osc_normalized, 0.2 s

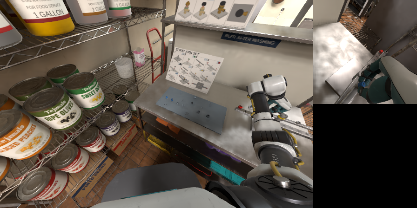R 366 -739 1022, 1 -8 -100, -42 -91 6, 6, tips 15 35 124, 23 57 125, 6 56 125, -10 43 56, -22 42 51. Base. Camera 71 -16 1524, 65 -8 -76, -13 -99 0

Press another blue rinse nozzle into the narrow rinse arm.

[-0.011, -0.007, 0.031, 0.011, -0.007, 0.013, 1.00, 0.000, 0.000, 0.000, 0.000, 0.000, 0.000, 0.000, 0.000, 0.000, 0.000, 0.000, 0.000, 0.000, 0.000, 0.000, 0.000, 0.000, 0.000]
